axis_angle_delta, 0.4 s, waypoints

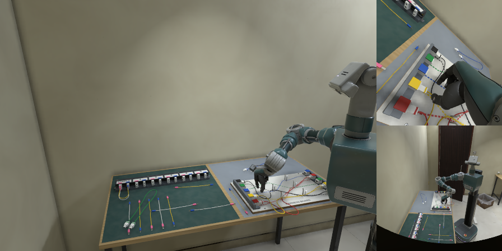R 403 -147 73, -3 -1 -100, 72 -69 -2, 13, tips 15 27 124, 15 67 126, 7 44 74, -10 40 66, -21 39 60. Base. Camera 89 929 745, 55 -78 -29, -82 -57 -2

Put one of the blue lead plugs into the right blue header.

position: 3.2 -7.4 5.5; rotation: -0.24 0.90 -0.37 7.5; thumb: 0.0 -0.1 0.0; index: 0.0 -0.1 0.0; middle: 0.0 0.0 0.0; ring: 0.0 0.0 0.0; little: 0.0 0.1 0.0
base: 0.0 0.0 0.0
